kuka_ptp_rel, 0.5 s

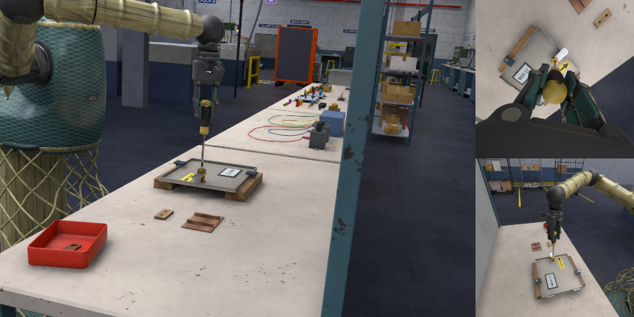R joints 117 35 70 98 -69 -84 -74, 758 -104 251, 1 0 -100, -74 -67 0, 31. Torso joints 643. Camera 1506 -1291 466, -45 86 -24, 87 48 7

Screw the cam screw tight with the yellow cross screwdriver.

PTP_REL {A1 4.35, A2 -1.91, A3 -6.38, A4 -0.17, A5 3.37, A6 3.53, A7 54.45}
GRIP(21.3)
SET_torso({t1 1.2})
